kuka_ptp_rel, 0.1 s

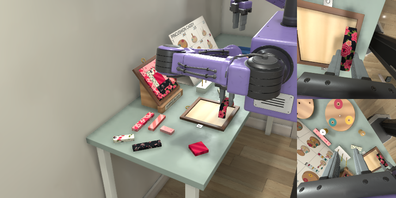R joints 127 99 82 126 -10 -156 38, 331 -411 313, 0 0 -100, -86 51 0, 35. L joints 90 0 75 112 -69 -90 -132, 263 -90 83, 0 0 -100, -100 1 0, 28. Torso joints 769. Base. Camera -67 985 737, 49 -72 -50, -84 -53 -6

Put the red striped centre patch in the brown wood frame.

L: PTP_REL {A1 -0.53, A2 -0.11, A3 -0.53, A4 -0.32, A5 -0.80, A6 0.42, A7 -0.20}
